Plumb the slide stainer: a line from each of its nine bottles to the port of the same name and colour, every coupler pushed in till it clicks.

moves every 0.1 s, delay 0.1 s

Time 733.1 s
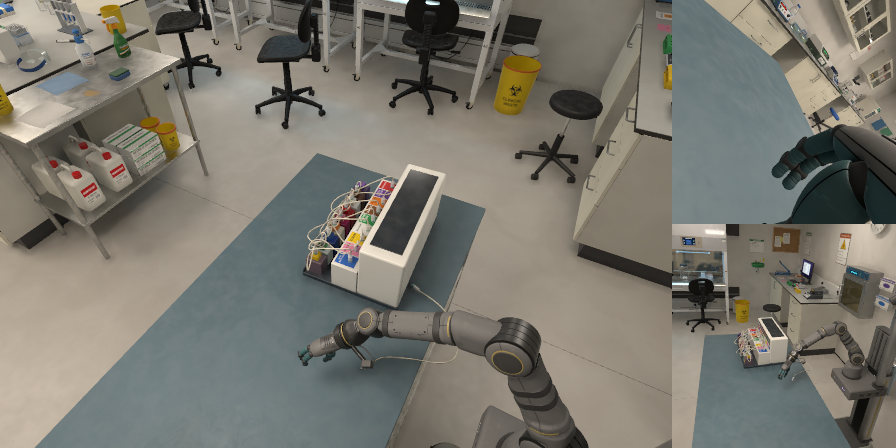C546 R480753368476597507403477490040t512513604i520566605m505566605e579679339

R483490509492538510500
R491492512491538509500
R498493514491538507500e484495466
R505496516491538506500e485496465
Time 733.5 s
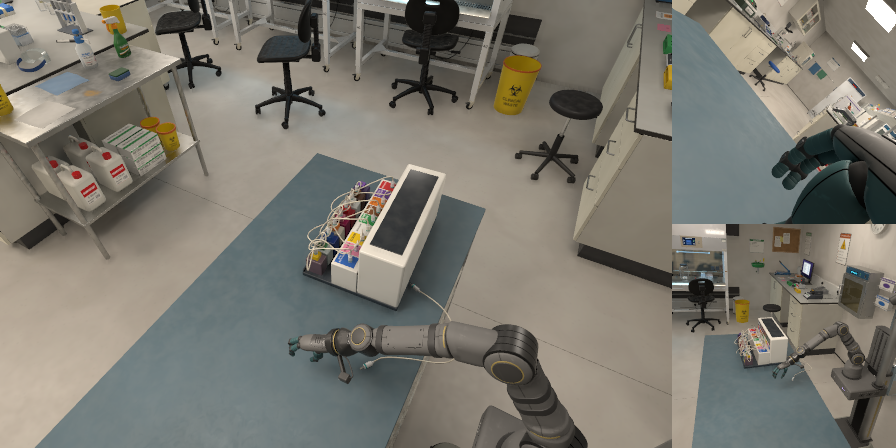C546 R473749370469594510411467532040t512513604i520566605m505566605e576678334

R511497517492537505500e489497471
R518499518492538505500
R525502518492538503500
R531504517492539502500
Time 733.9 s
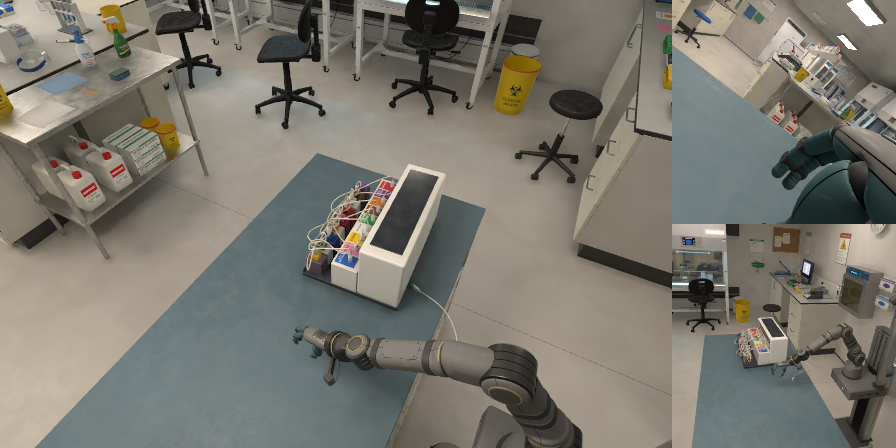C546 R475749376468594514435467568040t512513604i520566605m505566605e573677325

R536506515491539501500
R541508513491538499500
R545509510491538498500
R548510507491538497500
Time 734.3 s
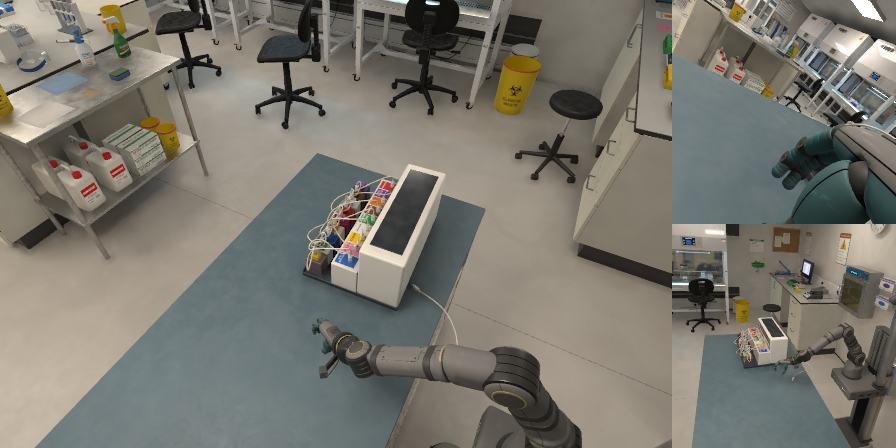C546 R486750381472594518470474592040t512513604i520566605m505566605e573676323

R551510503490538496500
R554510499489538495500
R555509495488538494500
R556509490487537493500
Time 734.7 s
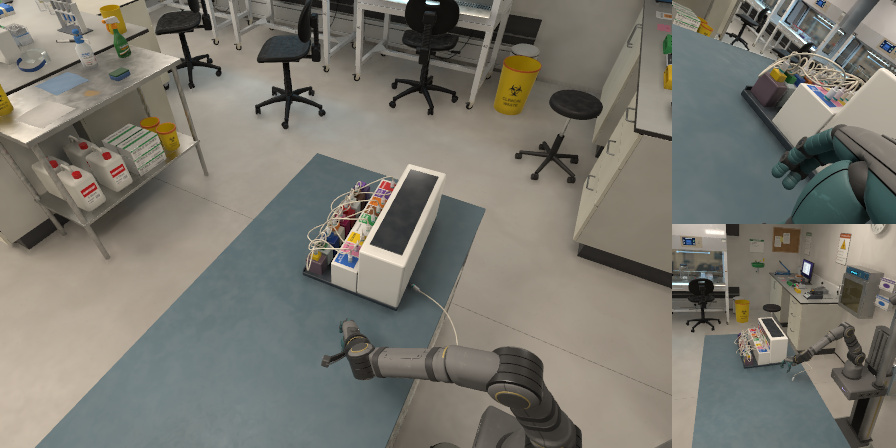C546 R502754382483597517510485598040t512513604i520566605m505566605e574675323

R554509486487536492500
R548512484487531492500
R540514485489526493500
R527516489492518495500
